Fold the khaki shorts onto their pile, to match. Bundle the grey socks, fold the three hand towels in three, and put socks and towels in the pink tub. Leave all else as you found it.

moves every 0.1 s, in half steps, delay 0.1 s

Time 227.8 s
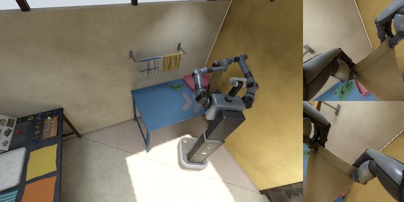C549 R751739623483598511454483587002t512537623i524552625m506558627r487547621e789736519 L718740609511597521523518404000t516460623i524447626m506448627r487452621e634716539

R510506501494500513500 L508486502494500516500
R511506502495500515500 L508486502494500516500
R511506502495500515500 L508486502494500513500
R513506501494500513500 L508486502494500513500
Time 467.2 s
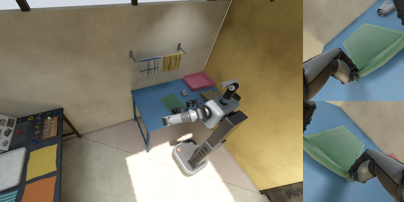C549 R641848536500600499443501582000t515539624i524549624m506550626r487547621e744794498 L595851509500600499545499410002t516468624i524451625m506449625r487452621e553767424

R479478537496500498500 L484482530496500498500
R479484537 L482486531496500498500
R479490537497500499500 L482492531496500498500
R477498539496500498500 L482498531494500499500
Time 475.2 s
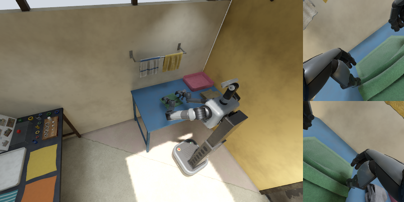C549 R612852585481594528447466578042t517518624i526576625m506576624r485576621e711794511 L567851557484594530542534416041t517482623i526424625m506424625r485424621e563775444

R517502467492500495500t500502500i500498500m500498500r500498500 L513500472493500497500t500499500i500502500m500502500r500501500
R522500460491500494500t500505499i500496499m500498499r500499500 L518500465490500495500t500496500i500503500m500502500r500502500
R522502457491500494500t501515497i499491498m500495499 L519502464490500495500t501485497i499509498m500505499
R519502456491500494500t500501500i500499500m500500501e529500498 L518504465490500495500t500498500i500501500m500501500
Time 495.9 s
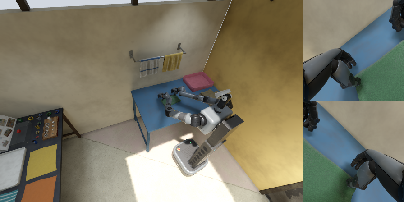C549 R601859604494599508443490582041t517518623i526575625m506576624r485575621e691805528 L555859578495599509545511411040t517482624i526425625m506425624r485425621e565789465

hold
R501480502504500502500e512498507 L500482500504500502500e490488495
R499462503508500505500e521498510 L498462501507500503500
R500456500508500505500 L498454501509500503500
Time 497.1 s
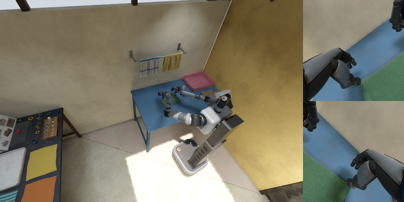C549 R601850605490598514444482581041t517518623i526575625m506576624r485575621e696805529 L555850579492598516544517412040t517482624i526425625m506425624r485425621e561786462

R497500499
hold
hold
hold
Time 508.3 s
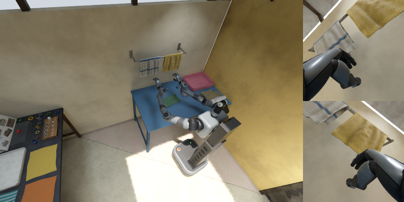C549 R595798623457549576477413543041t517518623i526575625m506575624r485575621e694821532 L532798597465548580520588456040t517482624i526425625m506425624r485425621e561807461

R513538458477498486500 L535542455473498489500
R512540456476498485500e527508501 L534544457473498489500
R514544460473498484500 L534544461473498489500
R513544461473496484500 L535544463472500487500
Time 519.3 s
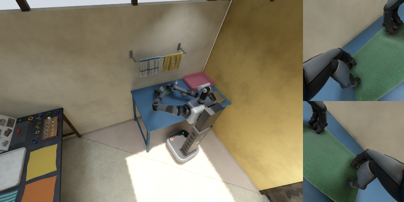C549 R585862627500600500439500579040t516519624i526575625m506575625r485575621e680831569 L543862604500600500540500408040t517481624i526425625m506425625r485425621e530802494

R524502537m500501500 L523504535m500499500
R532504546i500500501 L529504545
R535504546t499500500 L537504545i500500501m500499500
R536502541 L536504541
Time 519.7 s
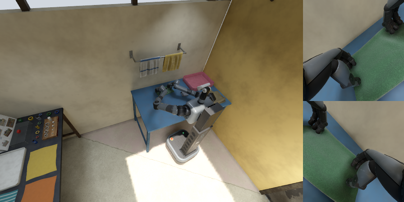C549 R589862634500600500439501579041t518518624i526575624m506575625r485575621e682829571 L547862611500600500540500409040t517481624i526425624m506425625r485425621e534803501

R541502533 L539504534
R542504525 L543504529
R545504521500502500500 L545504528500502500500t500501500
R547504522 L545504525m500500501e526498529
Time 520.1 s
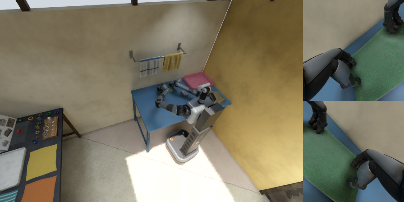C549 R598862641500600500439501579041t517518624i526575625m506576625r485575621e686828572 L555862618500600500540500409040t517481624i526425625m506425625r485425621e540804509

R547502522500502500500m500500499 L547504524500502500500m500500501
R549502520 L547504524m500499500
R548504519500502500500 L549504523500502500500t501500500m500499500
R548502519 L550504522
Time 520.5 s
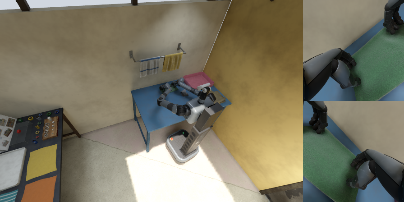C549 R608862646500600500440500580041t517519624i526575625m506576624r485575621e693828572 L564862624500600500539500408040t517482624i526425625m506425625r485425621e546804515

R549502520m500499501 L550504522500502500500
R549502520499502498500i500499499 L551504524
R551502519 L551504524500502500500
R551502519500502500500 L553504523i500499500
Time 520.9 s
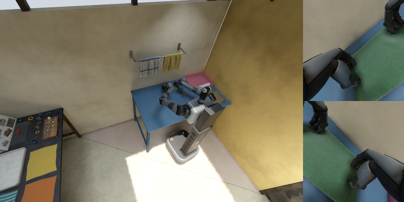C549 R618862650500600500441500581040t517519624i526575625m506575624r485575621e699828572 L575862629500600500538500408040t517482623i526425625m506425625r485425621e553804520

R551502519 L553504523500502500500e540496524
R551502519500502500500 L552504521e540494524
R552502521i500501500e531490499 L555504522500502500500e541496523
R551502519500502500500e531488499 L554504520
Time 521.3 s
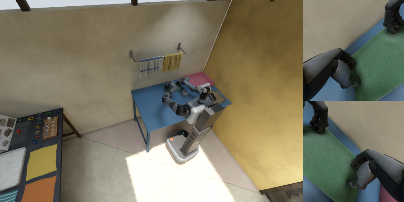C549 R630862654500600500442500581040t517519624i526574624m506575625r485575621e706827571 L586862634500600500537500407040t517482623i526425625m506425625r485425621e562804526

R543502518i500501501 L544504517501502497500
R529502512t499500500m500501500 L534504511
R516502506 L519504507500502500500
hold
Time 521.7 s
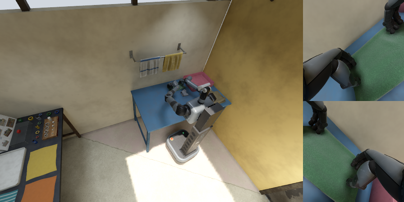C549 R639862658500600500443500582040t517519624i526576625m506575625r485575621e711826571 L595862637500600500536500407040t517482623i526425625m506425625r485425621e570803530

Ri500499500 Lt500500501
hold
R500500500 Lm500500499
R500492500 L502494499
R501482497t500499500 L501484497t501500500
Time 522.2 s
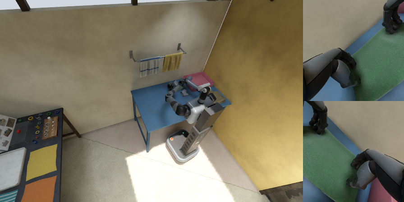C549 R639862658500600500443500582040t516519624i526575625m506575625r485575621e711825570 L596862637500600500535500406040t517481624i526425625m506425624r485425621e571803530

R501468494 L502470496i500501500
R503458493t501500500 L503456493t500500499m500500501
R502452492 L502452492
R502454492 L502456492
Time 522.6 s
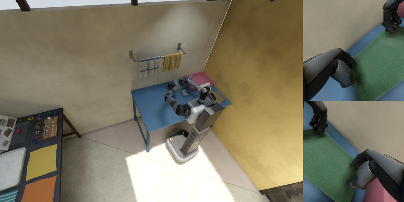C549 R640856657500600500443500582041t516518624i526575625m506576625r485575621e713824571 L596856637500600500535500406039t517481624i526425625m506425624r485425621e568801530

R501464494 L501464494
R501474497 L501474497
R499486498 L502486499
hold
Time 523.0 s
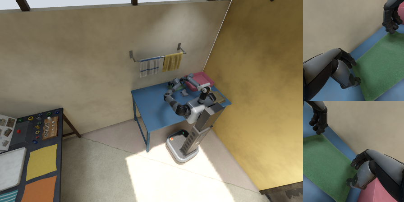C549 R640848656500600500443500582041t517518624i526575625m506576625r485575621e714822572 L596848635500600500535500406039t517481623i526425625m506425625r485425621e565798529

hold
hold
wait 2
R502490499e500490500 L502490499e497486499
R502474499e500474500 L502474499e497468499
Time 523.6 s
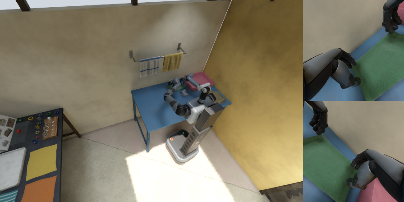C549 R640847656500600500443500582041t517518624i526575625m506576625r485575621e714822572 L596848635500600500535500406039t517481623i526425625m506425625r485425621e565798529

R500458500e500460500 L499458498e498458501
R499452498e499456503 L499454498e499456498
R499456498e500458500 L499456498e500460500
R500468500e499462498 L500468500e500464500
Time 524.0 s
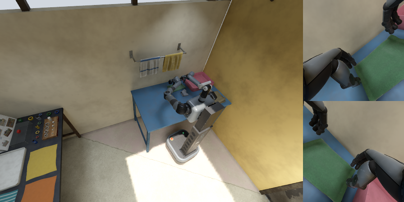C549 R640839656500600500443500582041t517518624i526575625m506576625r485575621e714814572 L597840635500600500535500406039t517481623i526425625m506425625r485425621e565790530

R500486500e500478500 L500484500
R500498500
hold
hold
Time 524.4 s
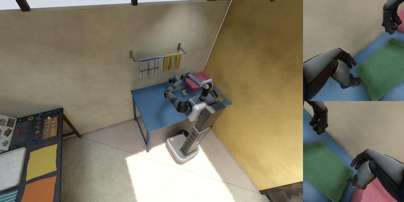C549 R640835656500600500443500582041t517518624i526575625m506576625r485575621e714809572 L597836635500600500535500406039t517481623i526425625m506425625r485425621e565785529

hold
hold
Re512484507
Re527464511
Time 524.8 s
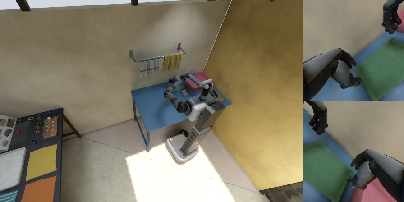C549 R640835656500600500443500582041t517518624i526575625m506576625r485575621e714809572 L597835635500600500535500406039t517481623i526425625m506425625r485425621e565785529

R500498500e531452515
Re530448514
Re525450512
L500500500
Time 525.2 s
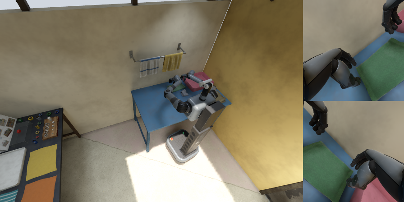C549 R640835656500600500443500582041t517518624i526575625m506576625r485575621e720800575 L597835635500600500535500406039t517481623i526425625m506425625r485425621e565785529

hold
hold
hold
R479496490505502504500 L478496493506502501500
R455492479512502507500 L456492483512504504500
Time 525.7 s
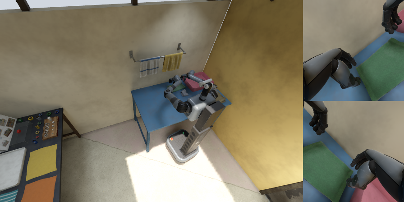C549 R640835656500600500443500582041t517518624i526575625m506576625r485575621e721796576 L597836635500600500535500406039t517481623i526425625m506425625r485425621e565785529

R429490465518502510500 L430488474520504506500
R412486457520502513500 L413484469526506507500
R409484456524502515500e475534495 L410482468526508507500
R416484462524502515500 L419482471526510507500
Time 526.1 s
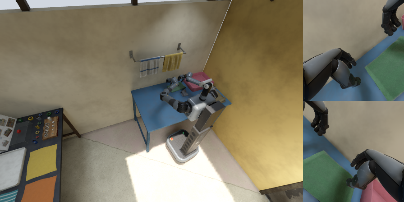C549 R626833649492599511445486582041t517518624i526575625m506576625r485575621e719802575 L583833631496599515531515406039t517481623i526425625m506425625r485425621e550788520

R428486466524500515500 L433484477527508509500e443508434
R442484473524500515500 L445484481527508509500
R458484480525502517500 L458482487526506507500
R471482485525502517500 L468480492528506506500
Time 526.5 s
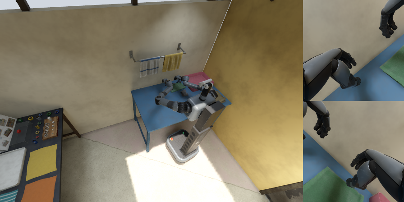C549 R609829642481594530448465578041t517518624i526575625m506576625r485575621e713810572 L567829626491593535523536410039t517481623i526425625m506425625r485425621e537790505

R479482490524500515500 L478480495528504506500
R480482491524500515500 L483480496529502505500
R484482494524502515500 L484480498529504505500
R485480495525502517500 L484480498529504505500e503536472
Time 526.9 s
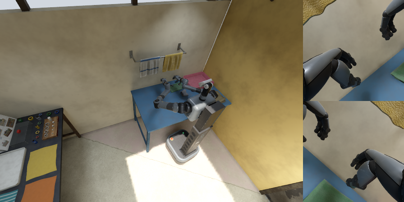C549 R603824640470583546454445570041t517518624i526575625m506576625r485575621e711817567 L562824625489583554519555419039t517481623i526425625m506425625r485425621e534796497

R483478496525500517500 L484480498529502505500e508538476
R484480498524500515500 L487480499529502505500e514542477
R488480500526500514500 L488478500529502505500e517544479
R488478500527500516500 L488476500529502505500e522546483
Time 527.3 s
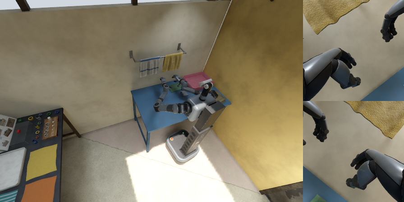C549 R599819640461569561463428559040t517518624i526575625m506576625r485575621e707824561 L558819625487569571514572432039t517481623i526425625m506425625r485425621e536804491

R491478501525500517500 L491476501529504505500e527546487
R492476503524500515500 L491476501530504506500e527538490
R493474507524502515500e478516481 L492478503530502506500e519524497
R493476507524502515500 L493478504528502506500e507506503
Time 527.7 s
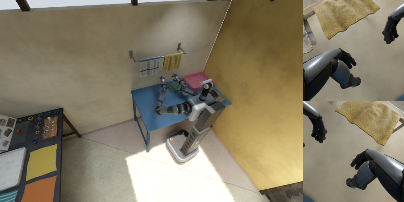C549 R597813640454551573473414543040t517518624i526575625m506576625r485575621e702830554 L556813626486551585509586450039t517481623i526425625m506425625r485425621e541813488

R494480506522500512500 L498480504522502505500
R497484507515498509500 L499484503517502504500
R499490503 L501492502510502501500
R500496500503500501500
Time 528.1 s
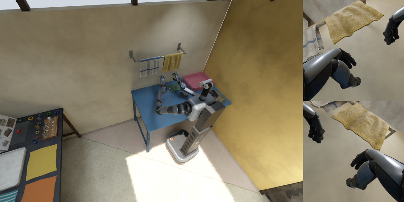C549 R595808642450536579481407530040t517518624i526575625m506576625r485575621e700830555 L555808627486535592505594465039t517481623i526425625m506425625r485425621e541813489

hold
hold
L502498499
hold
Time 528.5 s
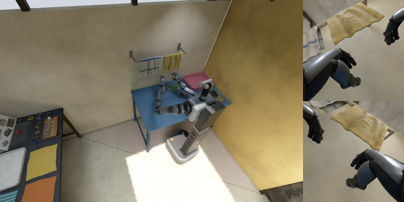C549 R595808642450534580481406529040t517518624i526575625m506576625r485575621e701830555 L555808627486534593506594467039t517481623i526425625m506425625r485425621e541812489

R502498499502500503500 L500498500503500501500
R502498499509500506500 L499498498508500502500
R501494497515500509500 L501494497517500504500
R501488494520500513500 L501490494524500504500
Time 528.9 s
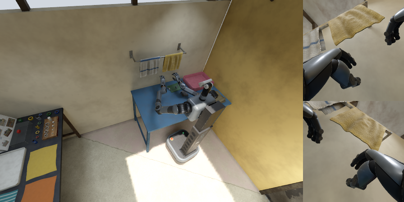C549 R595807642449529581484404525040t517518624i526575625m506576625r485575621e702829556 L555807627486529595505596471039t517481623i526425625m506425625r485425621e540812490

R505482492524500515500 L503484491528500503500
R504476488527500516500 L506478487531500504500
R505472485527500516500 L505472485531500504500
R505468482526500514500 L506470484529500505500
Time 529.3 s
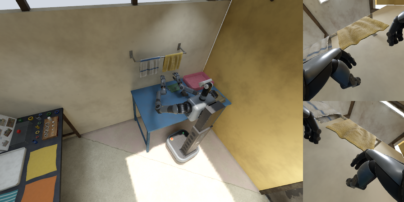C549 R596802640447507585496400506040t517518624i526575625m506576625r485575621e703825561 L556802625485508599502600493039t517481623i526425625m506425625r485425621e541811492

R507468481526500514500 L509466480529500505500
R507464478525500517500 L507464478531500504500
R510460472525498517500 L509460473531500504500
R512452464527500516500e498500501 L513454465529500505500
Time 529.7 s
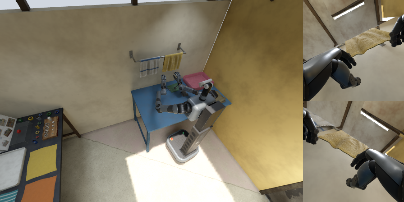C549 R598794635448485584508401487040t517518624i526575625m506576625r485575621e703823564 L558794620486484598498599516039t517481623i526425625m506425625r485425621e542811494

R514452462523500514500 L515454461527500504500
R510460465517500511500 L513460465521500503500
R508474476512500507500 L508474476513500501500
R503490491 L503488491
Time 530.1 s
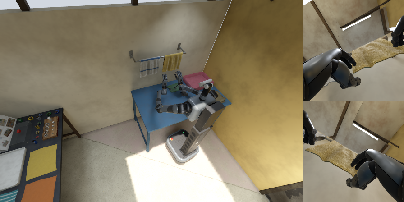C549 R601784627450467580517406472040t517518624i526575625m506576625r485575621e703823564 L561784612486467593495594533039t517481623i526425625m506425625r485425621e542811493

hold
hold
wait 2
Li501491500m500492500r499492500
Li502483500m500484501r498483501
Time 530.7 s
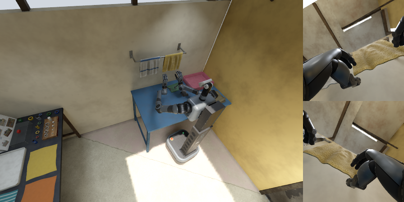C549 R601783627450466580518406471040t517518624i526575625m506576625r485575621e703823564 L561783612486466593496594534039t517481623i526425625m506425625r485425621e541811493

Li502483500m500483502r498483500
Li502483498m500483500r498483499
Li502483497m500482499r498483497
Li502483496m500482498r498483496
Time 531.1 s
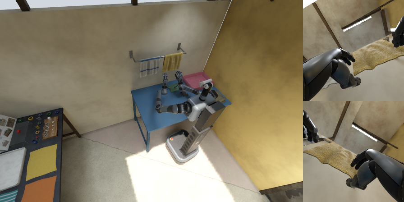C549 R601783627450466580518406471040t517518624i526575625m506576625r485575621e703823564 L561784612486466593496594534058t517481623i528406625m506406626r483406621e541811493

Li502484494m500482496r498484495
Li501487495m500483495r499488496
Li501490496m500486496r499492498
Lm500491497r499494499
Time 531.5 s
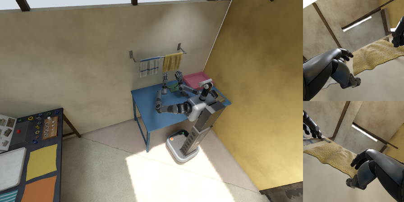C549 R601783627450466580518406471040t517518624i526575625m506576625r485575621e703823564 L561784612486466593496594534080t517481623i530386619m506383622r481385616e541811493

Li501494497m500493498r500495499
Lr499494498
Ri501509500m500508500r499508500
Ri502517500m500516501r499517501 Lr500498499
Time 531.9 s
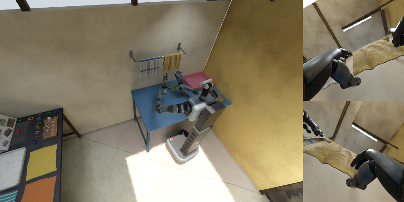C549 R601783627450466580518406471041t517518624i526575625m506576625r485575621e703823564 L561784612486466593496594534090t517481623i531376614m506372619r480376614e541811493

Ri502517500m500517502r498517500
Ri502517498m500517500r498517499
Ri502517497m500518499r498517497
Ri502517496m500518498r498517496
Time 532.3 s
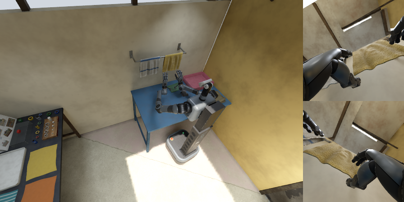C549 R601783627450466580518406471062t517518624i528596624m506597626r483596621e703823564 L561784612486466593496594534091t517481623i531376614m506371619r480375614e541811493

Ri502517494m500518496r499515496
Ri502515493m500517495r499511497
Ri501512494m500514496r499507498
Rm500509497r499506499
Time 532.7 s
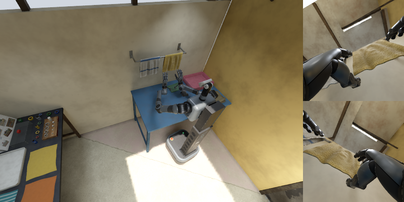C549 R601783627450466580518406471084t517519624i530618617m506620621r481615616e703823564 L561784612486466593496594534091t517481623i531376614m506371619r480375614e541811493

Rm500507498r500505499
Ri500502499m500504499r500505499
Rr499505498
hold
R502498511 L497500507
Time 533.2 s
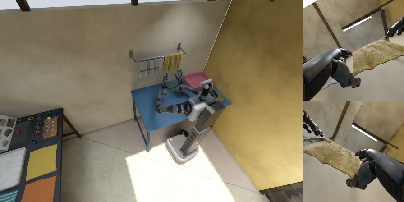C549 R601783627450466580518406471091t517519624i531624614m506629619r480622614e703823564 L561784612486466593496594534091t517481623i531376614m506371619r480375614e541811493

R504498521 L494498513
R505498533 L494496520
R506496539 L495494525
R507494541 L493494526
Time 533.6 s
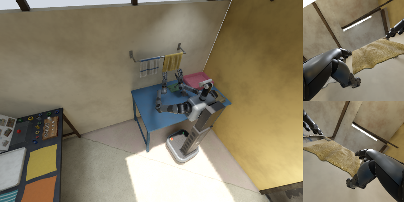C549 R601783631450466580518406471091t517518624i531624614m506629619r480624613e702821566 L560783614486466593495594534091t517481623i531376614m506371619r480375614e542810495

R505492537 L494490523
R504490531 L493488519
R505486526 L494486516
R503486519 L496486512
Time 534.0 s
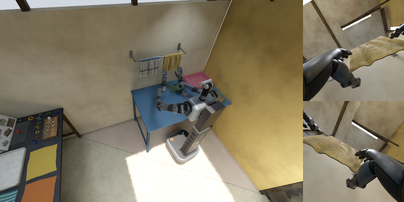C549 R602782639450466580518406471091t517518624i531624614m506629619r480624613e701818569 L558781620487466593496594534091t517481623i531376614m506371619r480375614e544808500

R502484513 L498484511
R499484510 L497480507
R499480506 L498478504
R499472503 L498472501
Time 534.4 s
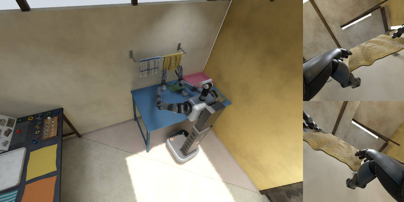C549 R603778643450466580518406471091t517518624i531624614m506629619r480624613e700816571 L558778622486466593496594534091t517481623i531376614m506371619r480375614e544806502

R500466500 L500466500
R501466494 L502466496
R503470491 L505470492
R503478491 L503478491
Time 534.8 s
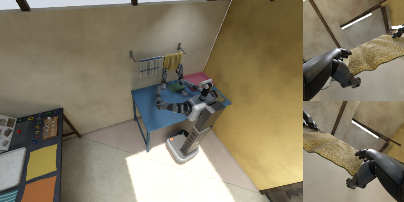C549 R603772643450466580518406471091t517519624i531624614m506629619r480624613e701815572 L558771622486466593495594534091t517481623i531376614m506371619r480375614e542804502

R503484491 L502484489
hold
R501498497 L501498497
hold
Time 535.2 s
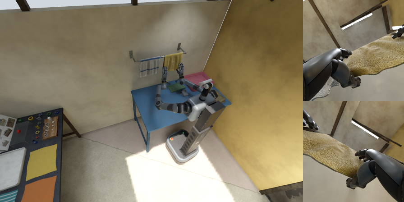C549 R603768641450466580518406471091t517519624i531624614m506629619r480624613e702814572 L558767620486466593496594534091t517481623i531376614m506371619r480375614e541804500

hold
hold
hold
hold
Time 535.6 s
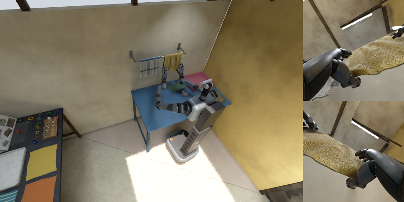C549 R603768641450466580518406471091t517519624i531624614m506629619r480624613e702814572 L558767620486466593496594534091t517481623i531376614m506371619r480375614e541804500

hold
hold
hold
hold
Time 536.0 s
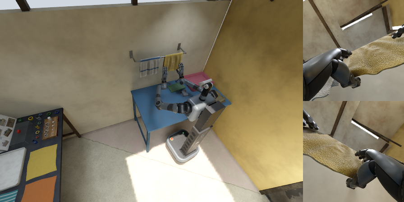C549 R603768641450466580518406471091t517519624i531624614m506629619r480624613e702814572 L558767620486466593496594534091t517481623i531376614m506371619r480375614e541804500

hold
hold
hold
hold
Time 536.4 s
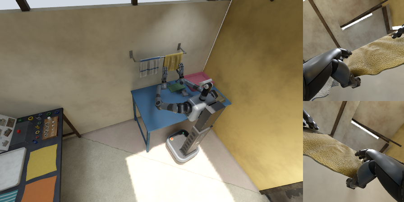C549 R603768641450466580518406471091t517519624i531624614m506629619r480624613e702814572 L558767620486466593496594534091t517481623i531376614m506371619r480375614e541804500

hold
hold
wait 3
Rt500491500i497473510m500474505r502479508 Lt500507500i498520510m500525505r502521508
Rt500492500i497472510m500473505r502478508 Lt500506500i498522510m500527505r502523508
